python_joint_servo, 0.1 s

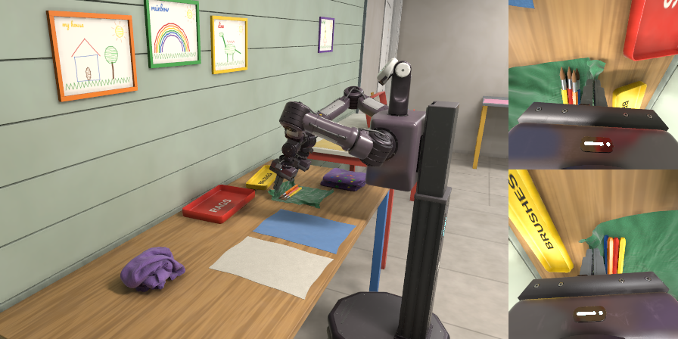R joints 112 24 -119 104 -59 -4 77, 534 -72 834, 34 5 -94, -94 0 -34, 2. L joints 114 23 -122 104 -57 -3 78, 536 73 835, 34 -5 -94, 94 0 34, 2. Torso joints 612. Base. Camera -280 1641 1486, 49 -82 -31, -86 -51 0
right.servo_j([1.953, 0.427, -2.075, 1.811, -1.033, -0.073, 1.351])
right.gripper.move(0.002)
left.servo_j([1.995, 0.407, -2.127, 1.814, -0.989, -0.047, 1.369])
left.gripper.move(0.002)
torso.move(0.612)
base.move(0.000, 0.000, 0.000)

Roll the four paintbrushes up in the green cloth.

right.servo_j([1.958, 0.446, -2.078, 1.867, -1.022, -0.139, 1.377])
right.gripper.move(0.000)
left.servo_j([2.004, 0.430, -2.129, 1.871, -0.978, -0.108, 1.385])
left.gripper.move(0.005)
